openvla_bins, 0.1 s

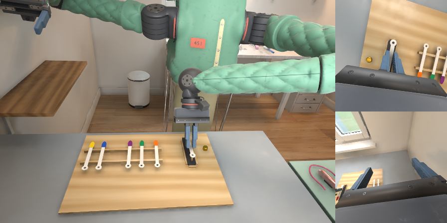R -392 -219 538, 2 85 -52, -98 -8 -16, 110. L 77 108 709, 0 100 8, -99 0 -10, 10. Camera 526, 5 -84 -54

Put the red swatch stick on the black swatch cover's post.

128 128 128 128 128 128 255 128 129 128 128 128 128 0
